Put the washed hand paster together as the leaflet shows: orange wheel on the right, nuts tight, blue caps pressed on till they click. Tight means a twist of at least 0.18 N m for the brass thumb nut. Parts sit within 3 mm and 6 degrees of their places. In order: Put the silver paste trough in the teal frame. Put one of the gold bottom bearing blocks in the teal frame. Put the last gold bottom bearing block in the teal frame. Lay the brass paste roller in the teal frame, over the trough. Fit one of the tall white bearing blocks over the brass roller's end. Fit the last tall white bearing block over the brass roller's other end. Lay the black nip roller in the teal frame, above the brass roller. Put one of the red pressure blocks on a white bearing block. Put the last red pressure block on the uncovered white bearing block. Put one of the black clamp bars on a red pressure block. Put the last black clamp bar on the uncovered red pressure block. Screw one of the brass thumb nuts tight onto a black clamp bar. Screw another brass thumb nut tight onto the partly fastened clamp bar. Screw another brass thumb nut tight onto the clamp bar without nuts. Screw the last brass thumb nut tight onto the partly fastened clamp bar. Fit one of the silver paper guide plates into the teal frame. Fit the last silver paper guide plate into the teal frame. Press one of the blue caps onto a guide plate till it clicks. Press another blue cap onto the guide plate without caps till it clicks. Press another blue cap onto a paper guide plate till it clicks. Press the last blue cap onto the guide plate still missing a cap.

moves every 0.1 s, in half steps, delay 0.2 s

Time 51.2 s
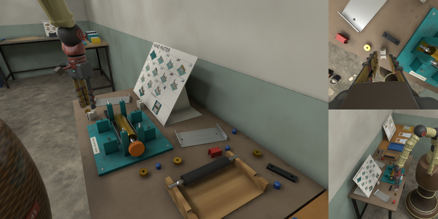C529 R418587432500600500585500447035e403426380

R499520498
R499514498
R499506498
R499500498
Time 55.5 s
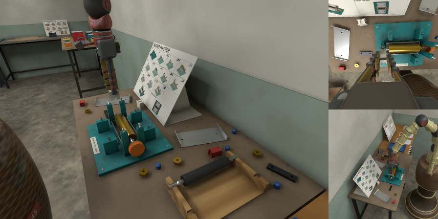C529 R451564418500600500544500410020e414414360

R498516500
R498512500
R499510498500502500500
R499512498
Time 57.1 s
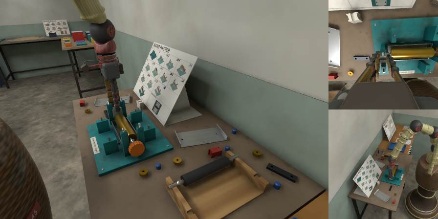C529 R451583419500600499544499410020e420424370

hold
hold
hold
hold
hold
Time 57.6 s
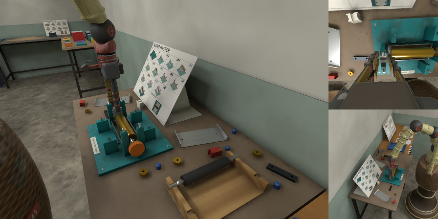C529 R451583419500600499544499410028e420424370

R497486497
R497470497
R498446500
R500430502500496500503
R509434521500472500500
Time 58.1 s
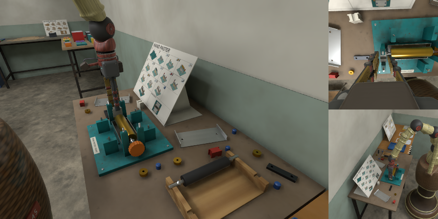C529 R451580419500600499544499410028e419423369

R520450544500444500500
R533480566498424500500
R540502576500412500500
R539518574500406500500
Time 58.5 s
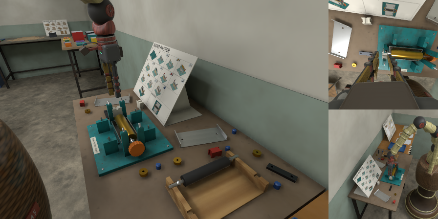C529 R453568423500600500562500421028e417417365

R538520570500406500500
R534526562500410498500
R532530560502414499500
R526534550502424499500
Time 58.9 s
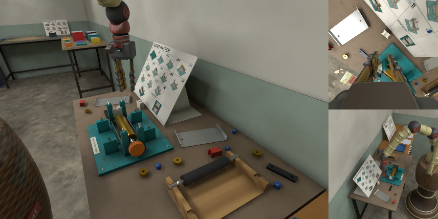C529 R462571440499600499598500478031e423427375

R523536541502438499500
R516534527502452499500
R509530515502464499500
R503520505502476499500
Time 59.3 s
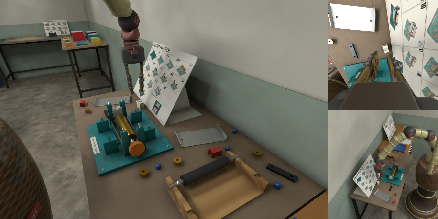C529 R468579451500600499594501534031e427438384

R498512500502486500500
R498504500
hold
R499496498500500498500
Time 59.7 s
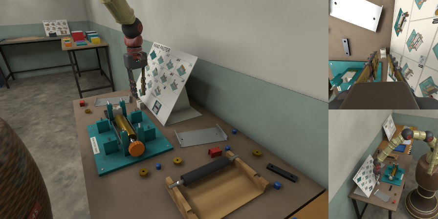C529 R470585453500600500585501552031e429442387

hold
hold
hold
hold
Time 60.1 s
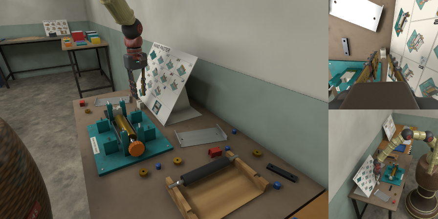C529 R470585453500600500585500553031e429443387

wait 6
R496494499
hold
R499496498
hold
hold
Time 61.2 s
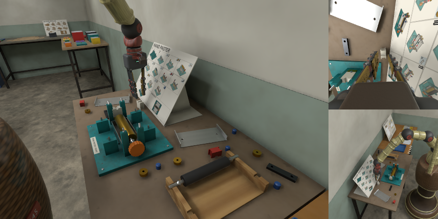C529 R469585454500600500585500553031e429442387

R499504498
R497512497
R497524497
R498528500
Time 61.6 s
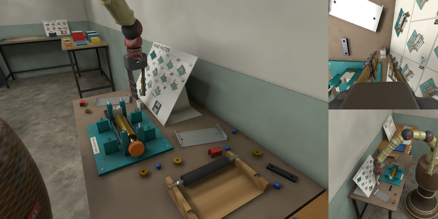C529 R470586453500600500585500553031e429443387

R499528498
R499520498
R497512497
R497506497
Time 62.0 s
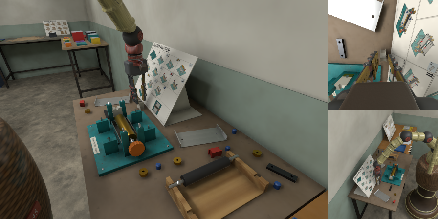C529 R470593454500600500585500553031e430447389

R499502498
hold
R499496498
R499496498500500500479
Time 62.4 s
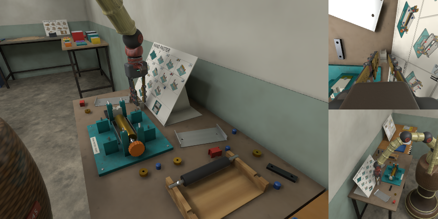C529 R469595453500600500585500553031e431449390

R497496497
hold
hold
hold
hold
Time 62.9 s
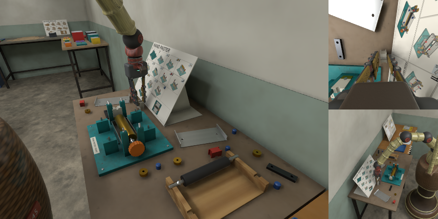C529 R469595453500600500585500553025e431449390

hold
hold
hold
hold
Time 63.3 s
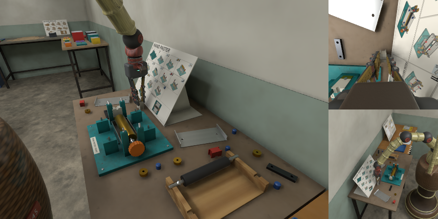C529 R469595453500600500585500553020e431449390

hold
hold
R499482498500502500500
R499466496500506500500
R500440485500518500500
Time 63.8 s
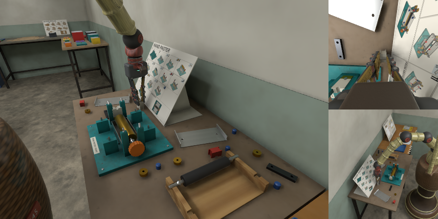C529 R469595453500600500585500553020e431449390

R500422469500532500500
R503410441500548500500
R503414410500560500500
R504426389500566502500
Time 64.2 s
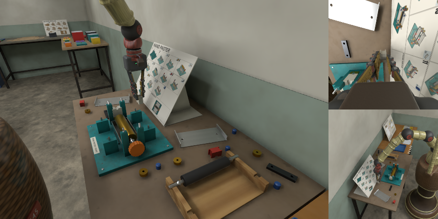C529 R470584451500600500591500541020e429440385

R504438379498570501500
R505452375498574501500
R506462371498576501500
R505468369498574501500
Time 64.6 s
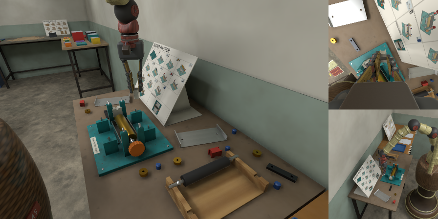C529 R471568429500600501600500494020e426423368

R505474367498572501500
R506482371496568501500
R504488379496560501500
R502494395496550499500
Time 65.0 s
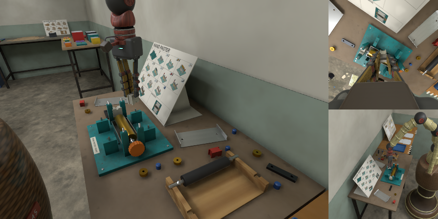C529 R472561401500600501582501442020e423412350

R503498410498542500500
R502506428498532500500
R503512447498522500500
R501514471498512500500
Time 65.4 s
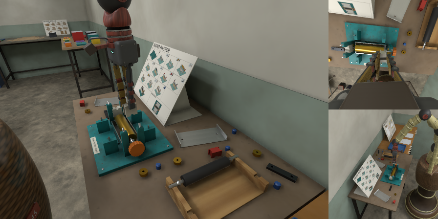C529 R473560378499600500554500416020e421408338

R499514489
hold
hold
R499496498
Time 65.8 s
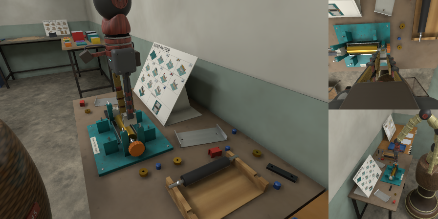C529 R474563371499600499544500410020e423408337

hold
hold
hold
hold
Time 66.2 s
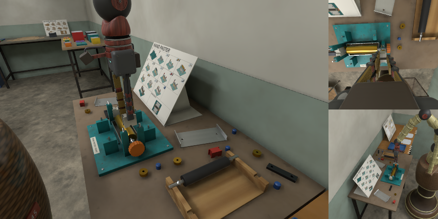C529 R474564371500600499544499410020e423409337

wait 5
R502504499
R504512499
R502516499
R499514498
R497512497
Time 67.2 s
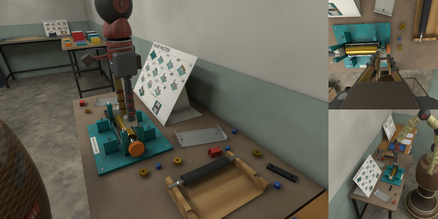C529 R474565372499600499544499410020e424410338

R499512498
R499518498
R499528498
R499538498
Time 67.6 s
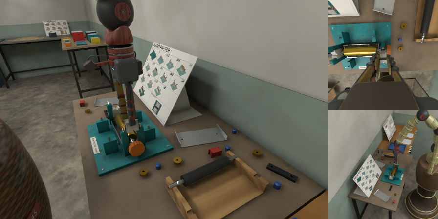C529 R474569372499600499544499410020e427411339

R499544498
R499536498
R497526497
R496516499
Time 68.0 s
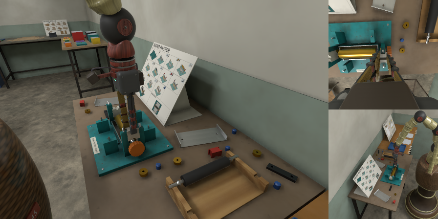C529 R474578371499600499544499410020e432416343

R498510500
R499502498
R499498498500500500510
R499498498500500500508
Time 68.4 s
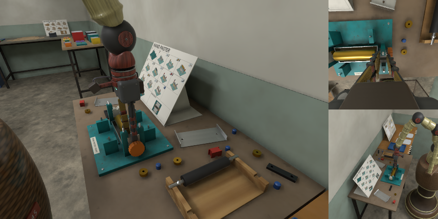C529 R474583371499600499544499410020e434419345

hold
hold
hold
hold
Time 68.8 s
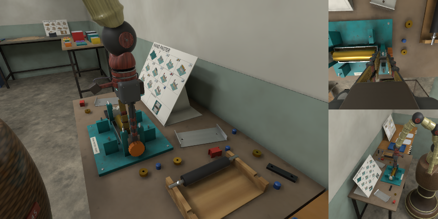C529 R474583371499600499544499410023e435420345

hold
hold
R499482498
R499466498500500500518
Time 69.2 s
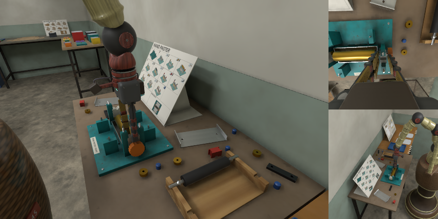C529 R474583371499600499544499410028e435420345

R499442498
R501426494
R532428481
R563448465500500500500
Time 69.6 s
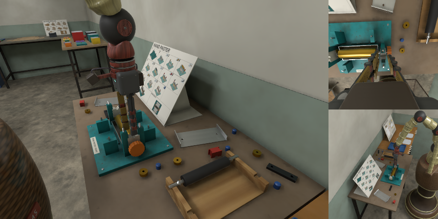C529 R474574371499600499544499410028e431416342

R588476454
R597500453
R597516451
R597522453
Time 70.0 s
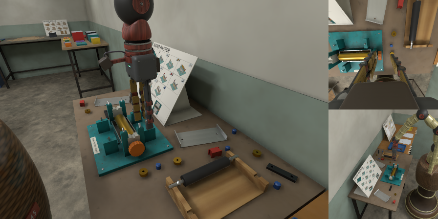C529 R489566364499600500545500410046e431412335

R595526452
R593528452
R586530456501500496500
R574532459
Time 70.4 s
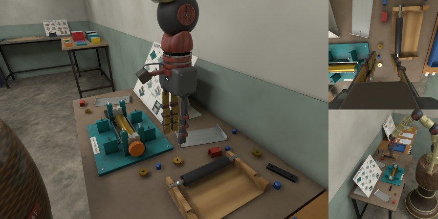C529 R510571354498600500544500410046e445419332

R558532467
R541530477
R522524487
R508516494
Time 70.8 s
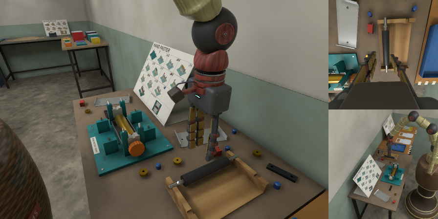C529 R525579346499600500545501410046e457428329

R501506496
hold
hold
hold
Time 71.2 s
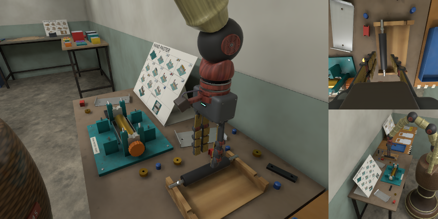C529 R527582345500600500545500410046e460432329

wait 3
R498506500
R498516500
R499526498
R500530498
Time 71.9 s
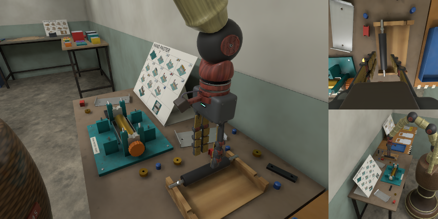C529 R527583345500600500545500410046e461432329

R499530498
R498528500
R500522500
R499522498
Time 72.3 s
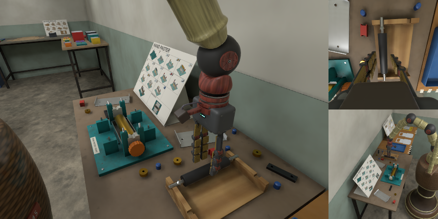C529 R527590345500600500545500410046e464437329

R499514498
R499508498
hold
hold
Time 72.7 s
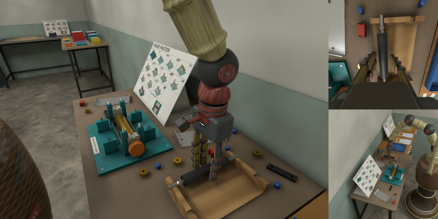C529 R528595345500600500545500410046e466440330

R498496500500498500473
hold
R499498498
hold
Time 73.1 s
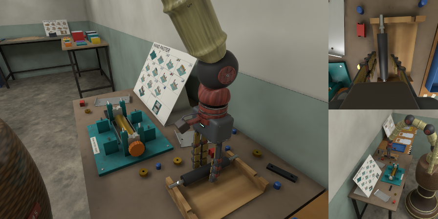C529 R528596345500600500545500411046e466441330

hold
hold
hold
hold
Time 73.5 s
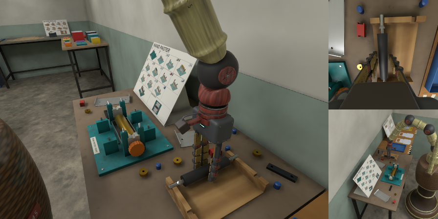C529 R528596345500600500545500411033e467441330

hold
hold
hold
hold
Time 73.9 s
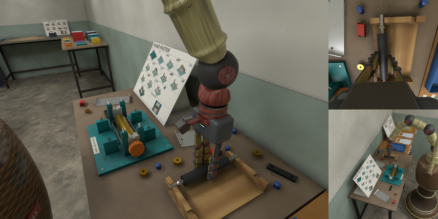C529 R528596345500600500545500411028e467441330

R498484500
R496470499
R498450500500498500500
R493434502500492500500
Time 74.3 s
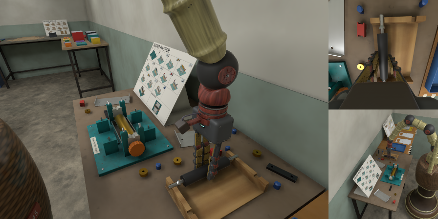C529 R528595345500600500545500411028e466440330

R476424514500476500500
R455422530500462500500
R432430549500450500500
R416440561500442502500
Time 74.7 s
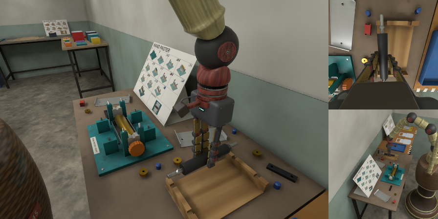C529 R526583346500600500553500415028e460432330

R408454567500438502500
R406462569500436502500
R404470568500434502500
R402476570501432502500
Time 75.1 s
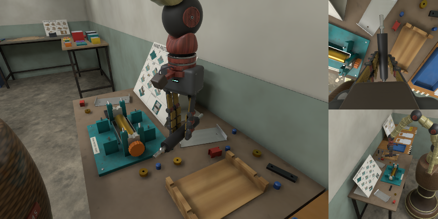C529 R509571359501600500582499443028e445420334

R402482570501432502500
R403486570501436502500
R409490565501442502500
R419494560501448502500
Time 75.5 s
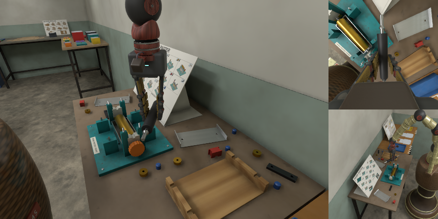C529 R489566375501600499599499490028e432414340

R429500550501456502500
R439504544501466502500
R450508533501474502500
R463510524502480500500
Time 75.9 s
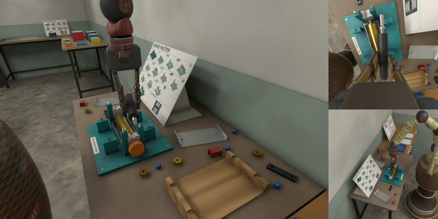C529 R471566389500600499596500528028e423412346

R478510513502486500500
R488508505
R496502501500498500500
R498498500
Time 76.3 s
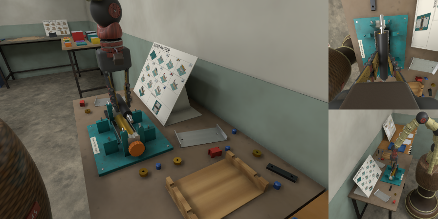C529 R463569394500600500590500543028e421413350

hold
hold
hold
hold
hold
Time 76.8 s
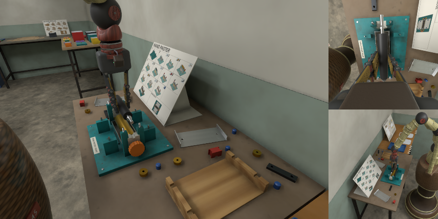C529 R463570395500600500590500544028e421414350

R497504497
R496514499500498500500
R496522499
R498520500
R497514497
R497510497
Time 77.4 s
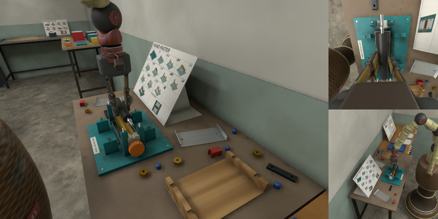C529 R462573395500600499589501545028e423416352

R499512498
R499514498
R499518498
R499518498
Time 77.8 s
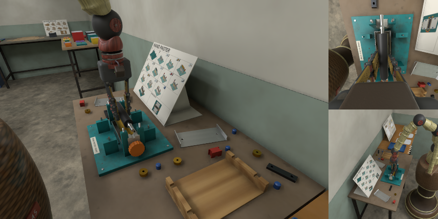C529 R462577395500600500589501545028e424418354

R499514498
R497508497
R497502497
R499498498502500500513
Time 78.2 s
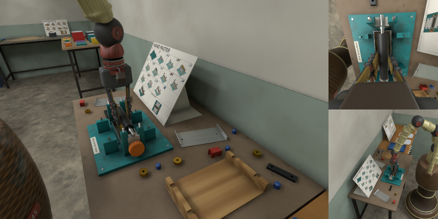C529 R462582395500600499589501545028e427421357

hold
hold
R498496500
hold
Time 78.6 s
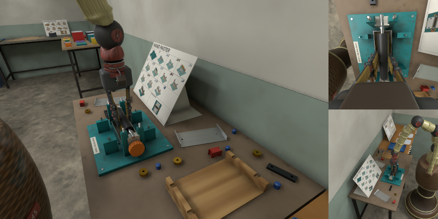C529 R462583395499600500589501545029e427421357

hold
hold
hold
R499484498
R499472498
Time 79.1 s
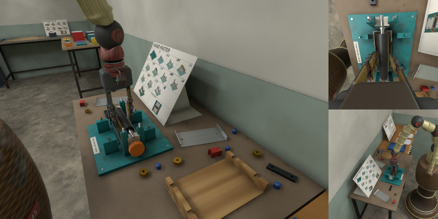C529 R462583395499600500589501545041e427422357

R499476498
hold
hold
hold
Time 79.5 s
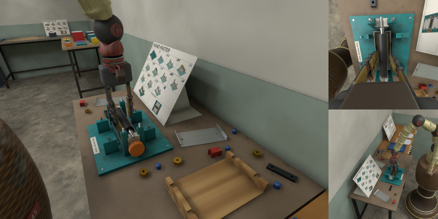C529 R462579395499600500589500545041e426419355

R499498498500500500494
R491476502
R481444510
R461432529500502500500
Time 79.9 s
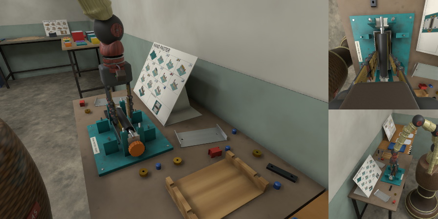C529 R462580395499600500589501545041e426419355

R437446552500504500500
R421470566498504500500
R419484574500504502500
R419496574500504502500
